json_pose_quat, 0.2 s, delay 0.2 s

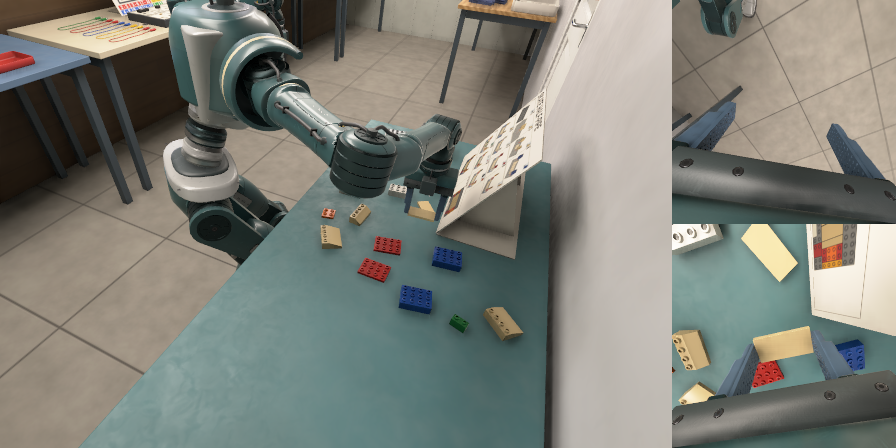R 354 -410 69, 0 -1 -100, 70 -71 1, 63. L 273 420 153, 0 0 -100, 0 100 0, 110. Base. Camera -164 -939 632, 36 66 -66, 90 -43 5
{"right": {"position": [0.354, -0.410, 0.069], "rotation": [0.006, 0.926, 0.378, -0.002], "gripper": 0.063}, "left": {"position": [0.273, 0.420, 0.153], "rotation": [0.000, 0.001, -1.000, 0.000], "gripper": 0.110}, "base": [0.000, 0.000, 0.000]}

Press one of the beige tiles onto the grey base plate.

{"right": {"position": [0.393, -0.317, 0.068], "rotation": [0.004, 0.920, 0.392, 0.002], "gripper": 0.053}}
